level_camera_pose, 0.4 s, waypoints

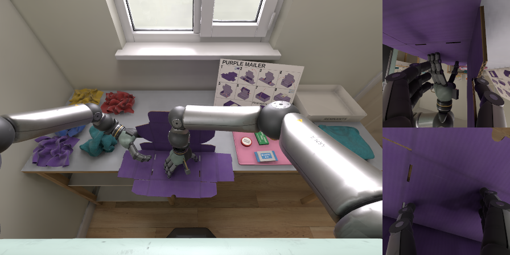R -40 701 323, 0 100 0, -91 0 -41, 126, tips 0 -72 146, 23 72 147, 0 74 146, -23 74 147. L -179 641 367, 82 49 -30, 34 0 94, 86, tips 0 67 148, 23 -37 146, 0 -37 146, -23 -37 146. Base. Head 0 52. Camera 1480, 0 79 61, 100 0 0
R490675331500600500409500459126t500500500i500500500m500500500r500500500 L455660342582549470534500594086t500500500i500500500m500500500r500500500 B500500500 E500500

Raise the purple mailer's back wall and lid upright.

R491677330501600501409501459113t500510503i500484504m500499500 L458663342587547487517497599065t500487499i500510500m500510500r500510500 E499499
